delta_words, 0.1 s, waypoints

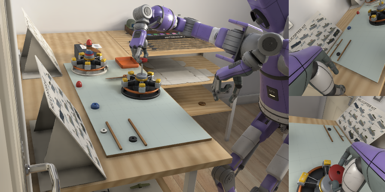R 22 516 1458, 20 98 -5, -38 3 -92, 24, tips 16 20 107, 16 74 108, 6 45 62, -10 43 55. L 283 461 997, 0 100 0, 98 0 -20, 18, tips 15 -25 125, 15 -70 126, 6 -44 74, -10 -40 66. Base. Camera 675, 2 43 90, 100 -6 0

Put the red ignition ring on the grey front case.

R down 6 close 14t500505498i500495499m500500501r500500500 L down 1 tipaway 0 close 1t500500500i500501500m500500499r500500499 B500500500
